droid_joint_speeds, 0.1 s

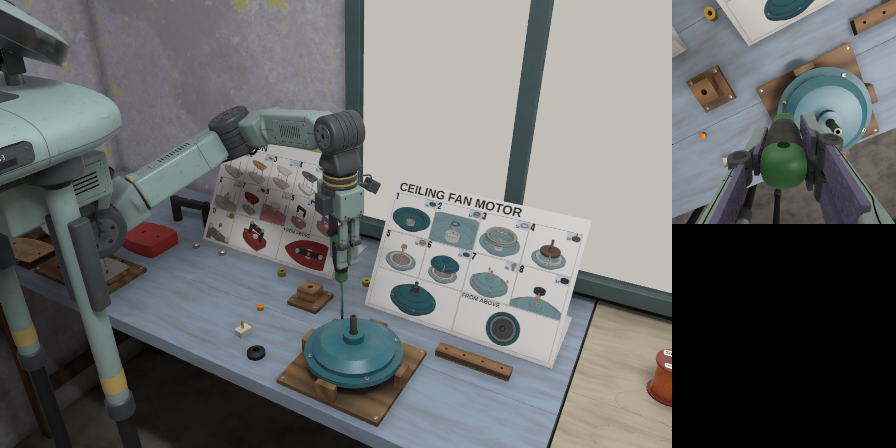R joints 16 108 76 93 71 102 -87, 435 -459 998, 1 0 -100, -44 -90 0, 31. Torso joints 619. Base. Camera -385 -944 1569, 76 46 -47, 51 -86 -2

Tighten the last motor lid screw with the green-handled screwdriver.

[0.04, -0.04, -0.03, -0.01, 0.07, 0.04, 1.97, 0.82, 0.004, 0.000, 0.000, 0.00]
